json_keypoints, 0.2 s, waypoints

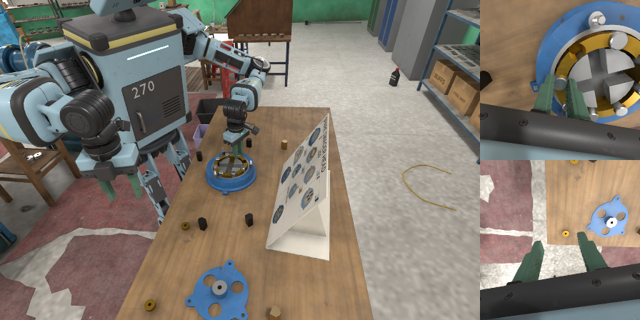R 460 -376 315, 0 0 -100, 70 71 0, 51. L 354 139 68, -1 0 -100, 0 -100 0, 19. Base. Camera 971 -531 745, -53 58 -62, 77 63 -6
{"right": {"points": [460.0, -375.5, 435.4, 434.8, -401.0, 315.6, 484.5, -350.9, 315.3]}, "left": {"points": [355.7, 139.0, 188.2, 354.3, 119.3, 68.3, 354.3, 158.1, 68.2]}, "base": [0.0, 0.0, 0.000]}

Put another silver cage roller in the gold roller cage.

{"right": {"points": [460.0, -375.6, 435.2, 434.8, -401.1, 315.4, 484.5, -351.1, 315.0]}, "left": {"points": [356.0, 138.6, 186.4, 354.6, 113.9, 66.5, 354.6, 162.7, 66.4]}, "base": [0.0, -0.2, 0.000]}
